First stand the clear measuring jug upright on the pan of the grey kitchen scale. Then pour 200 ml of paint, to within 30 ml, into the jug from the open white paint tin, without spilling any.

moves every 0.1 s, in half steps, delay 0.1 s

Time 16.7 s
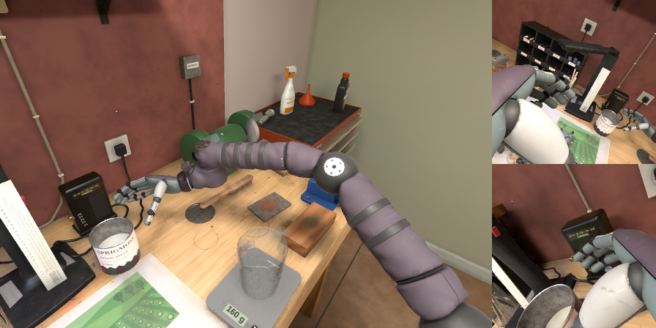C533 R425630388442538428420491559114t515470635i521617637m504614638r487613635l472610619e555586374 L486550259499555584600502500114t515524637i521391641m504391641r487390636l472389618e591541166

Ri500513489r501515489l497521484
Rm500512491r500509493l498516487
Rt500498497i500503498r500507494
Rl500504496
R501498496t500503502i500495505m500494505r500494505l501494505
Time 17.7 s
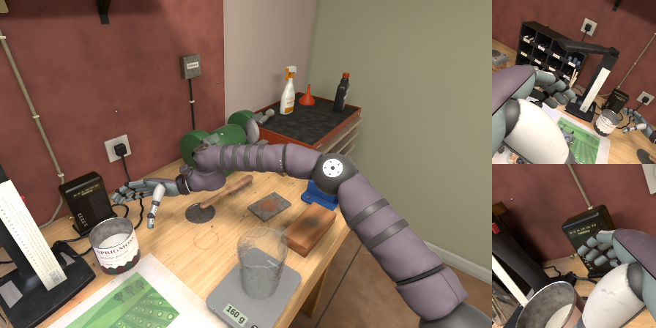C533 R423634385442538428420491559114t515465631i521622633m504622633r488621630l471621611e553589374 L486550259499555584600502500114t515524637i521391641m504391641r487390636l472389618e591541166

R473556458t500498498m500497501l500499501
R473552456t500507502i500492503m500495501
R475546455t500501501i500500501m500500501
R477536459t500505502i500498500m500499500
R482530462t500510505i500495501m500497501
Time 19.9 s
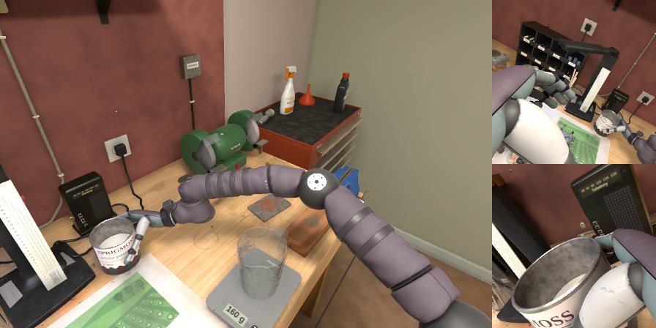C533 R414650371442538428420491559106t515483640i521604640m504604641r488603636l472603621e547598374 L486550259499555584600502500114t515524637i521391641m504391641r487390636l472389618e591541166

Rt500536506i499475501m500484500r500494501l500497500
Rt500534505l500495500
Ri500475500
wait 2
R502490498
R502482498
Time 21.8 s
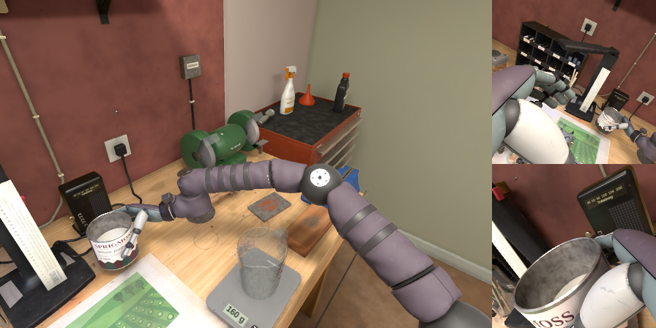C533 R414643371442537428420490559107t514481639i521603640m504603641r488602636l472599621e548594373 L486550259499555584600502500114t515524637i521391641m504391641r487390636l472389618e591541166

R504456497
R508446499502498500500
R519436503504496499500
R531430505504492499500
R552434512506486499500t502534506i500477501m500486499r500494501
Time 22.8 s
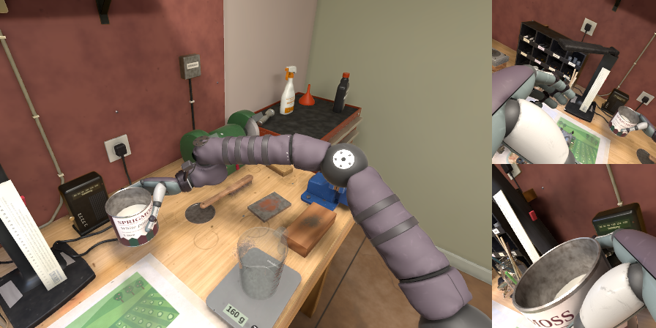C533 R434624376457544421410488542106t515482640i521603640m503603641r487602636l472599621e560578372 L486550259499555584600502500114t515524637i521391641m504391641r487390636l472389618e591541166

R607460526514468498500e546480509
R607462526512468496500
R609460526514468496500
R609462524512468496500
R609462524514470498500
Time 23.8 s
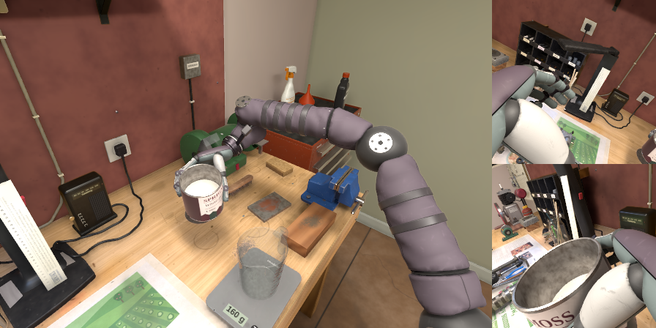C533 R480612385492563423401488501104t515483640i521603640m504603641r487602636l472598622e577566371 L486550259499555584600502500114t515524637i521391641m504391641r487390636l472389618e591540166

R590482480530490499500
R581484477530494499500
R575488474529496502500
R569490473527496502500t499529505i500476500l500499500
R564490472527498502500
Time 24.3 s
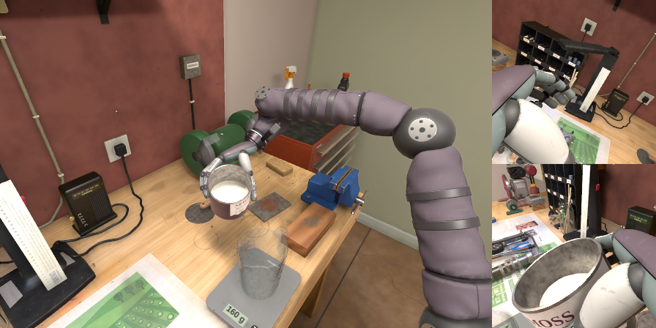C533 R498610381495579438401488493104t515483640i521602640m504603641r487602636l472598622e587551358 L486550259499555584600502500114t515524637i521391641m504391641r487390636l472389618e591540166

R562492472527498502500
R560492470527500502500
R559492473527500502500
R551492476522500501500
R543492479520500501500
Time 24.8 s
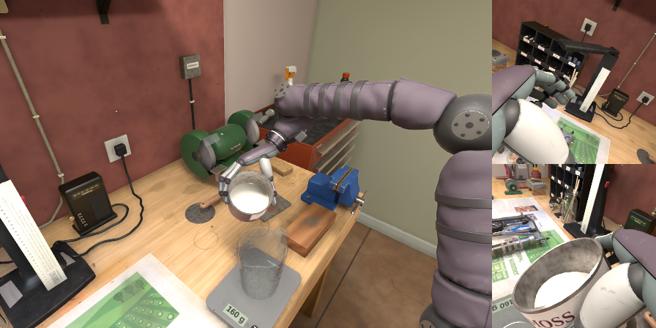C533 R509610376493588452401488492105t515483640i521602640m504603641r487601636l472598621e591540340 L486550259499555584600502500114t515524637i521391641m504391641r487390636l472389618e591540166

R534492485514498500500
R524492488510498500500
R517494493
R508496497504500499500
R504494497
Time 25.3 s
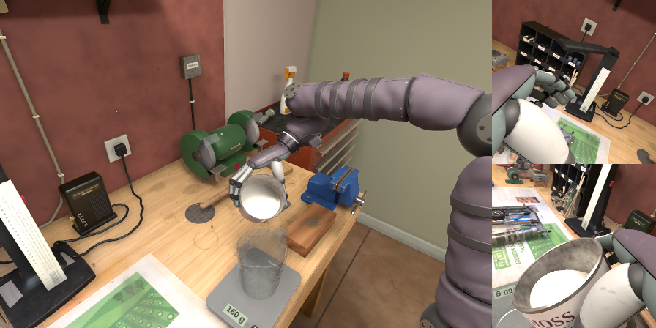C533 R514610375494591458401489490105t515483640i521602640m504603641r487601636l472598621e591537333 L486550259499555584600502500114t515524637i521391641m504391641r487390636l472389618e591540166

hold
R502494498
hold
Rt499529505i500476501l501499500
hold
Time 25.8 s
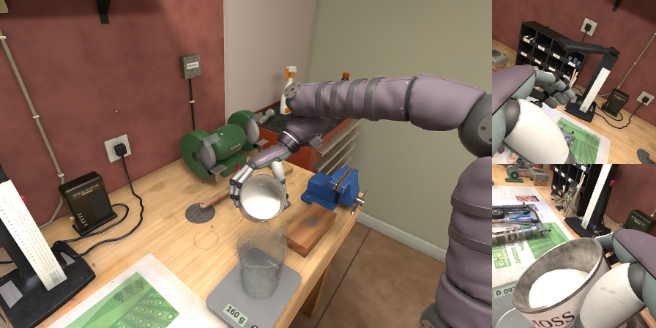C533 R514610375494591459401489490105t515483640i521602640m504603641r487601636l472598621e591536333 L486550259499555584600502500114t515524637i521391641m504391641r487390636l472389618e591540166

hold
hold
hold
hold
hold
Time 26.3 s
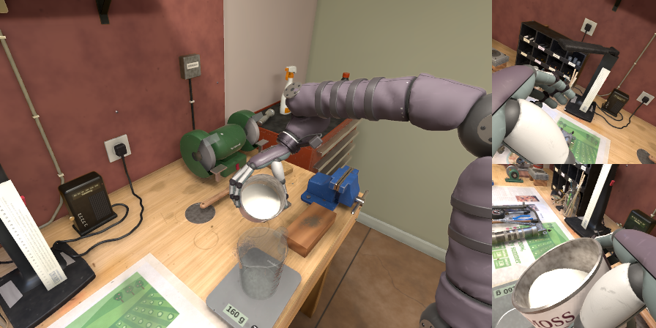C533 R514610375494591459401489490105t515483640i521602640m504603641r487601636l472598621e591536333 L486550259499555584600502500114t515524637i521391641m504391641r487390636l472389618e591540166

hold
R501494494510500502500
R500494490521498503500
R501492482531498503500e492480434
R503488477533498503500
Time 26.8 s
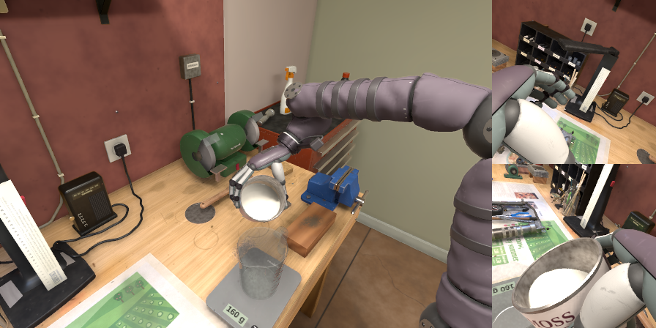C533 R513610374493595469401489488105t515483640i521602640m504603641r487601636l472598621e591535328 L486550259499555584600502500114t515524637i521391641m504391641r487390636l472389618e591540166

R505490477535500503500t498528505m500485500r501494500l500498501
R503492479533500503500
R504494485527500502500
R503494491520500501500
R503494495516500501500
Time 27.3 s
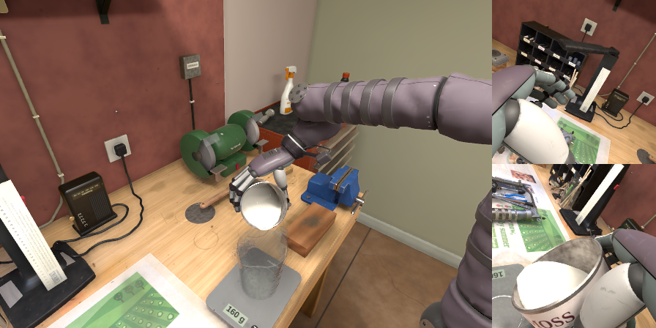C533 R514610371492599487401490486105t515482639i521602640m504602641r488601636l472597622e590532313 L486550258499555584600502500114t515524637i521391641m504391641r487390636l472389618e591540166

R501496494516500501500
R503496493516500501500
R503496493514500502500
R503496493512500500500
R501494496510500500500
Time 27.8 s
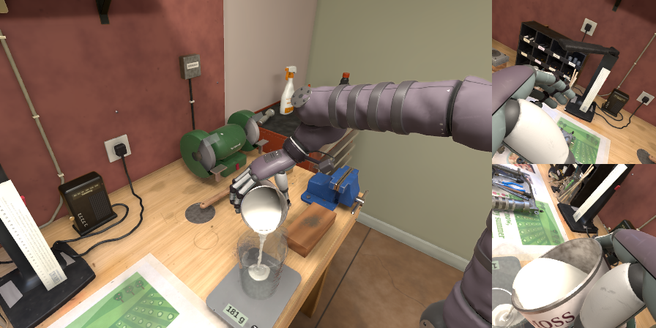C533 R514610371491600497402490486105t515482639i521602640m504602641r488601636l472597622e590531307 L486550258499555584600502500114t515524637i521391641m504391641r487390636l472389618e591540166

R501496496508498501500
R501496496508500501500
R503496495508500501500
R503494495508500501500
R503494495508500501500e495500481
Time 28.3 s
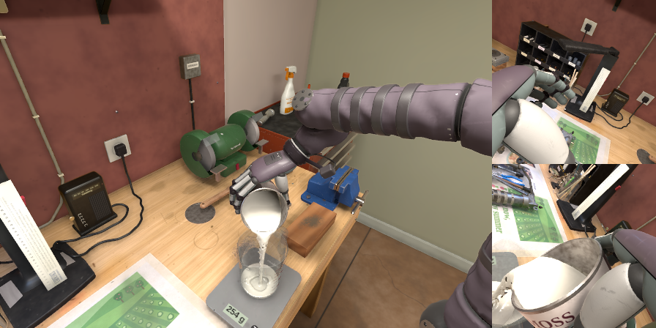C533 R514610371491600503402491485105t515482639i521602640m504602641r488601636l472597622e591531304 L486550258499555584600502500114t515524637i521391641m504391641r487390636l472389618e591540166

R501494496508500501500e495500481
R501496496506500501500e496502486
Re499502494
hold
hold
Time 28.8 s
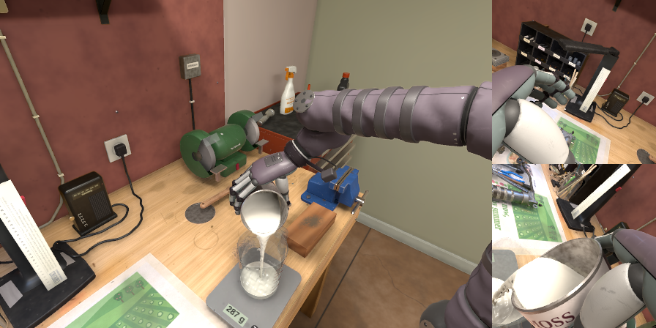C533 R514610370490599507402491484105t515482639i521602640m504602641r488601636l472597622e590531302 L486550258499555584600502500114t515524637i521391641m504391641r487390636l472389618e591541166

hold
R502496500502500502500
R502496498504500501500
R502496498506500501500t499529506l500499500
R501496496506500501500
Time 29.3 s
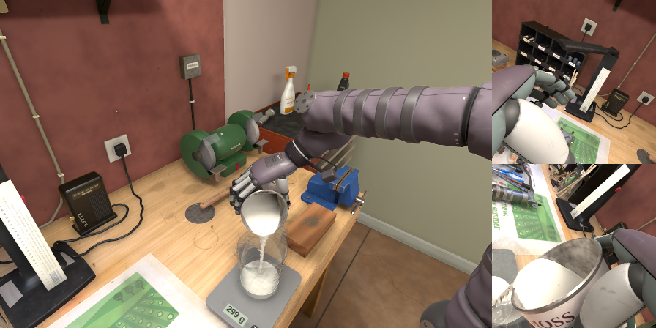C533 R514610370490599508402491484106t515481639i521602640m504602641r488601636l472597622e590531301 L486550258499555584600502500114t515524637i521391641m504391641r487390636l472389618e591541166

R501496496506500501500
R503496495506500501500t499530506m499487499r500495500
R503496495506500499500
R503496495506500499500
R501496496506500501500
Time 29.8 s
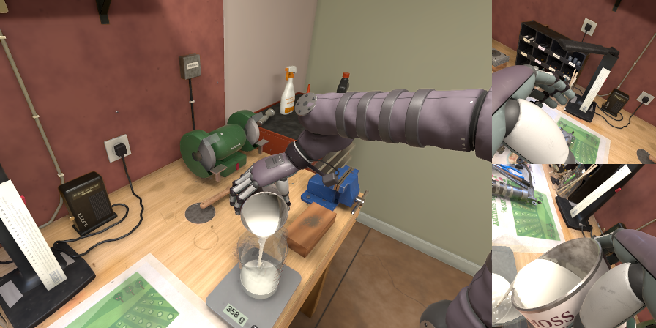C533 R514610370490599512402492484106t515481639i521602640m503603641r488601636l472598621e591531298 L486550258499555584600502500114t515524637i521391641m504391641r487390636l472389618e591541166

R502496498504500501500
R501496504490500500500
R502494512475500498500
R501494518461500496500
R501494518455500497500
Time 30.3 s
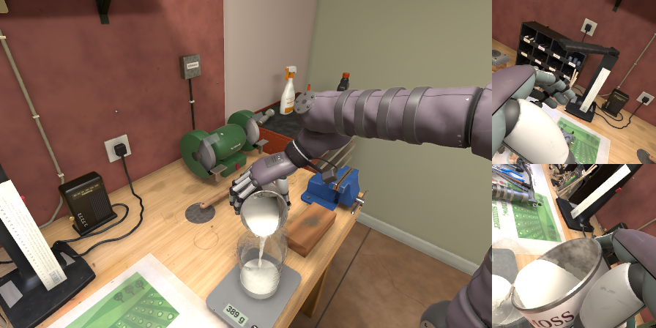C533 R514610371491600503402491485106t515481639i521602640m503603641r488601636l472598621e591531304 L486550258499555584600502500114t515524637i521391641m504391641r487390636l472389618e591541166

R500494516457500497500
R502494512465500497500
R501494508478500499500
R502496502
R502498500
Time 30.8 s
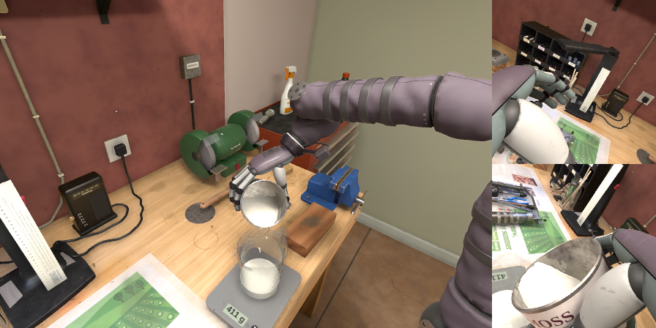C533 R514610372492598479401489487106t515481639i521602640m503603641r488601636l472598621e591533319 L486550259499555584600502500114t515524637i521391641m504391641r487390636l472389618e591541166

hold
Rt498529506m501486500
hold
hold
hold
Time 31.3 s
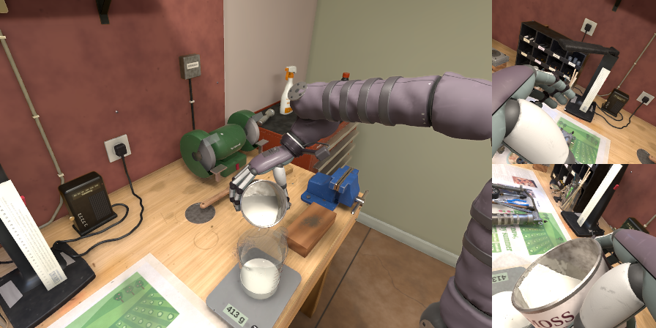C533 R514610372492597479401489487108t515479639i521602640m504603641r488601636l472598621e591533319 L486550258499555584600502500114t515524637i521391641m504391641r487390636l472389618e591541166

hold
hold
hold
hold
hold
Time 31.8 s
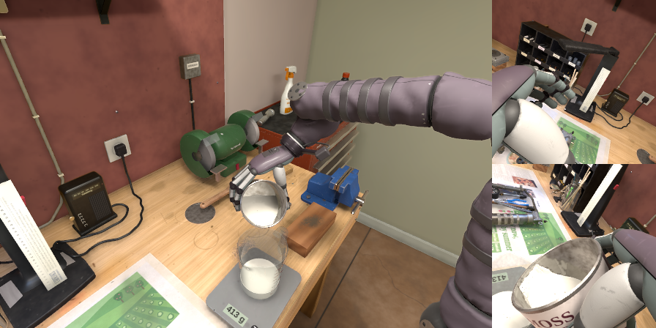C533 R514610372492597479401489487108t515479639i521602640m504603641r488601636l472598621e591533319 L486550258499555584600502500114t515524637i521391641m504391641r487390636l472389618e591541166

hold
hold
R502496502496500501500
R501498504492500499500
R501500508488500498500
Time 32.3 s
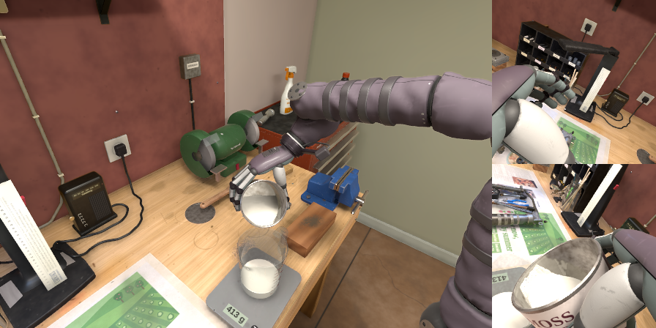C533 R514610372492597477401489487108t515479639i521602640m504603641r488601636l472598621e591533320 L486550258499555584600502500114t515524637i521391641m504391641r487390636l472389618e591541166

R500500512484500499500
R499502516478500499500
R493502519473500498500
R475502524471500498500
R456500527469500499500
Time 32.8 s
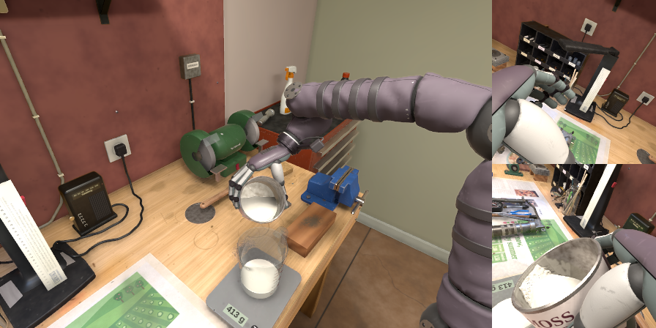C533 R512610375494592462401489489108t515479639i521602640m504603641r488601636l472598621e591537333 L486550258499555584600502500114t515524637i521391641m504391641r487390636l472389618e591541166

R440500532467502499500
R430502533467502497500
R424502534467502497500e482576618
R422502532467500499500
R418502531465502499500
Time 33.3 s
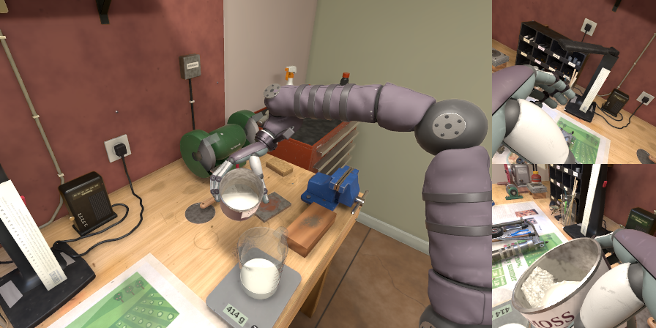C533 R498611381496580440401489492108t514479639i521602640m504603641r488602636l472598621e588550357 L486550259499555584600502500114t515524637i521391641m504391641r487390636l472389618e591541166

R413504528466504501500
R404508521466508501500
R397514516466512501500t500530506m499486499
R391518505470518503500
R388522495474524502500
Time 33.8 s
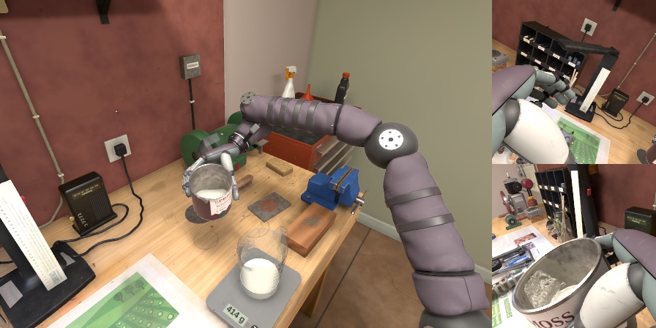C533 R474613385490561421401488503106t514481639i521602640m503603641r488601636l472598621e576569372 L486550259499555584600502500114t515524637i521391641m504391641r487390636l472389618e591541166

R386526481481530505500
R387528475484532504500t501530506r500494501l501498501
R388532469486534504500
R388532469486536504500
R388532467486536504500
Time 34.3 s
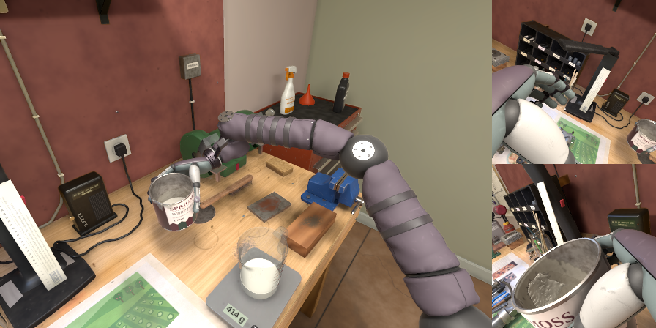C533 R449620380471550419404487527106t515481639i521602640m503602641r487601637l473597622e566576374 L486550259499555584600502500114t515524637i521391641m504391641r487390636l472389618e591541166

R388530467486536504500t500530506r501495500l500499500
R388532467486536504500
R388532467486536504500
R392536468488534504500
R402542469490532504500
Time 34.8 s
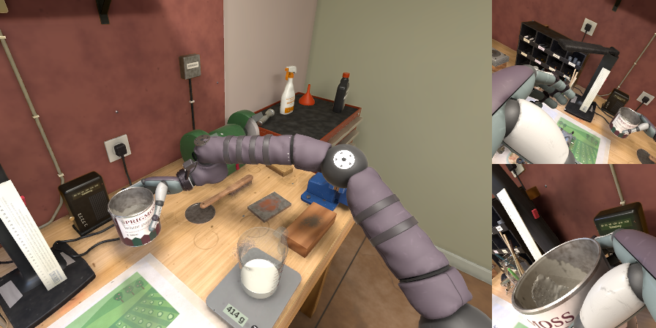C533 R426627374452542423413489548106t515481639i521602640m503602641r488601636l472598622e556582372 L486550259499555584600502500114t515524637i521391641m504391641r487390636l472389618e591541166

R423556475492526503500
R449566482496520503500
R472570490
R489568496
R498558498
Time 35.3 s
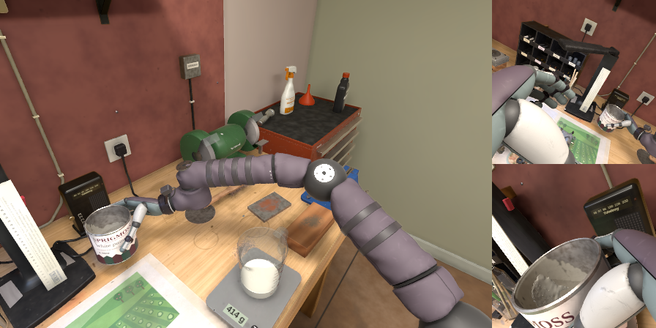C533 R414640371442538428420490559106t514481639i521602640m503602641r488601636l472598622e549592373 L486550259499555584600502500114t515524637i521391641m504391641r487390636l472389618e591541166

R502548498
R502534498
R502522500
R502514500
R502508500
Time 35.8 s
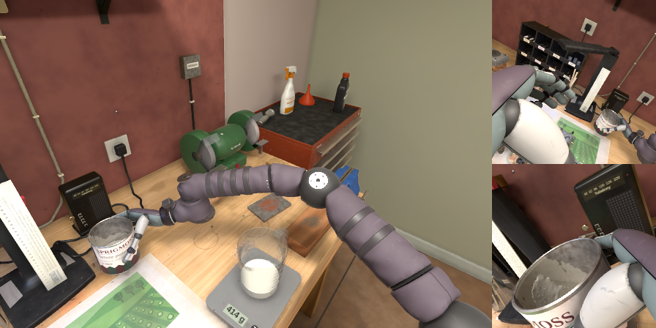C533 R414649371442538428420490559106t514481639i521602640m503602641r488601636l472598622e548598374 L486550259499555584600502500114t515524637i521391641m504391641r487390636l472389618e591541166

hold
R504500497500500498500
R504498497
Rm501487499l499498501
hold
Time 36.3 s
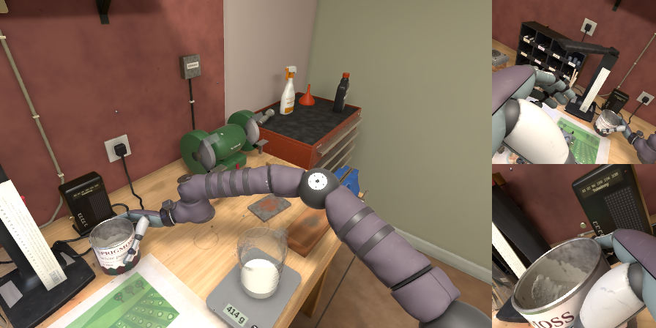C533 R414650371442539428420491559106t515480639i521602640m503602641r488601636l472598622e548598374 L486550259499555584600502500114t515524637i521391641m504391641r487390636l472389618e591541166

hold
Rt500515504i500488501m500493500r500498500l500499500
Rt499500500i499500500m499500500r499500500l501500500
Rt500498499i500502500m500502500r500502500l501501500
Rt500496498i500504500m500504500r500504500l501502501
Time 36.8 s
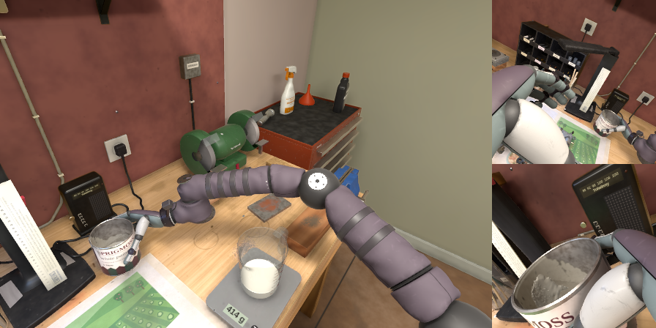C533 R414650371442539428420491559111t515478638i521604640m503604641r487603636l472598622e548598374 L486550259499555584600502500114t515524637i521391641m504391641r487390636l472389618e591541166

Rt500492496i500512497m500511497r501511498l500511498
R502498498t500489495i500512497r500512497l499516493
Rt500494497i500508498m500507497
Rt501500500i500501500l499508496
Rt500503501i500499500
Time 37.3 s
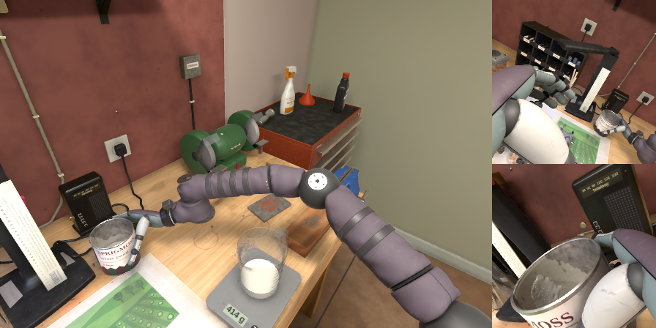C533 R414650371442539428420491559114t515468633i521615638m503614638r488615634l471615615e548598374 L486550259499555584600502500114t515524637i521391641m504391641r487390636l472389618e591541166

hold
Rt501500500
Rt501500500
hold
Rt499500500
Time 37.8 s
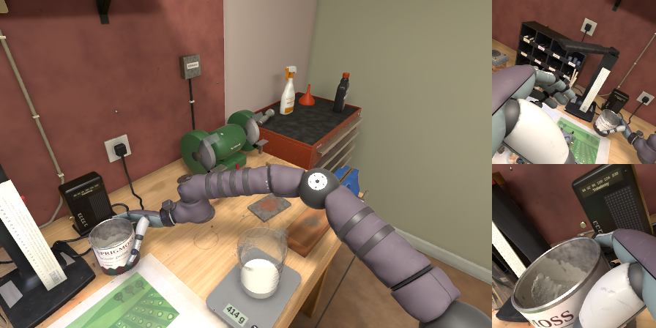C533 R414650371442539428420491559114t516471635i521615638m503615638r488615633l471616615e548598374 L486550259499555584600502500114t515524637i521391641m504391641r487390636l472389618e591541166

hold
hold
R507492507t498494496i500506496m501506496r500506496l500505496
R513486516
R519476529t499495497
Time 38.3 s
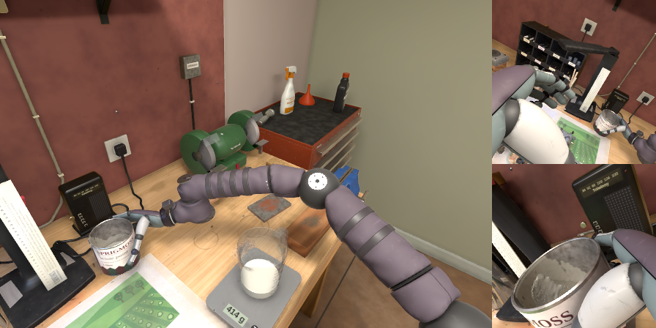C533 R414649372442539428420491559114t513466632i521619635m504619635r488619631l471617614e548597374 L486550259499555584600502500114t515524637i521391641m504391641r487390636l472389618e591541166

R524468537t504498499
R529456542t502499500l500503498
R533444545t503499500
R538430547t499500500l499504497
R540422546t501500500
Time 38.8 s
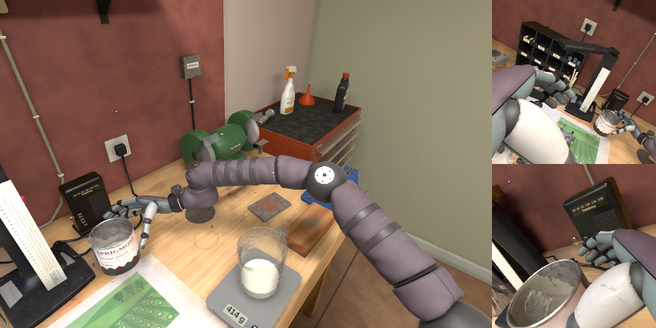C533 R421638382442539428420491559114t516464631i521620634m504621634r488621630l471619613e552592375 L486550259499555584600502500114t515524637i521391641m504391641r487390636l472389618e591541166

R540418546t499500500
R539420544l500503498
R534428537
R529440530
R521454521
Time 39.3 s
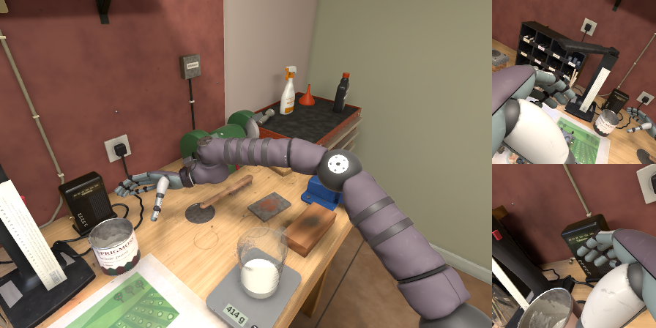C533 R427625390442539428420491559114t515464631i521620634m504621634r488621630l471622611e557583374 L486550259499555584600502500114t515524637i521391641m504391641r487390636l472389618e591541166

R517468516
R509480509
hold
hold
hold
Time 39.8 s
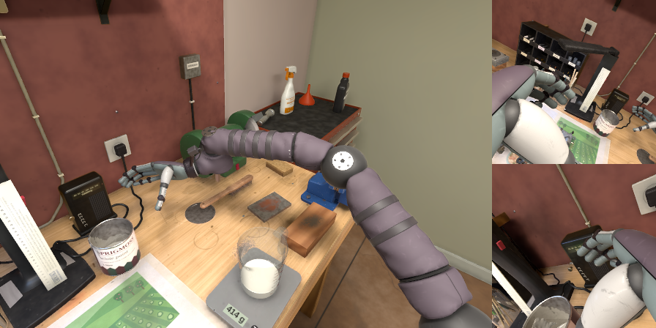C533 R429621393442539428420491559114t516464631i521620634m504621634r488621630l471622611e558581373 L486550259499555584600502500114t515524637i521391641m504391641r487390636l472389618e591541166

hold
hold
hold
hold
hold
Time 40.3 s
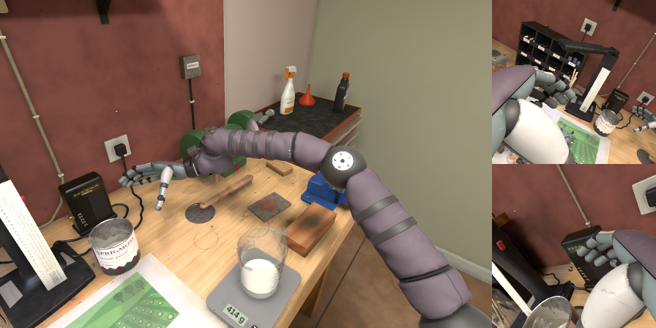C533 R429621393442539428420491559114t516464631i521620634m504621634r488621630l471622611e558581373 L486550259499555584600502500114t515524637i521391641m504391641r487390636l472389618e591541166

hold
hold
hold
hold
hold
